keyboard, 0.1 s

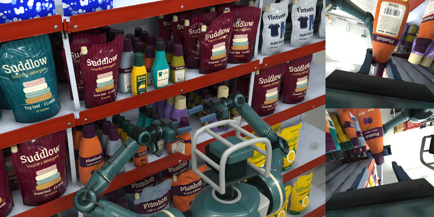R 138 849 1530, -83 5 -55, 55 0 -83, 68. L 91 878 1499, 81 13 57, -57 1 82, 39. Base. Camera 2121, 0 47 88, 100 0 0

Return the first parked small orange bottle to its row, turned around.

R> a8 s5 L> x39
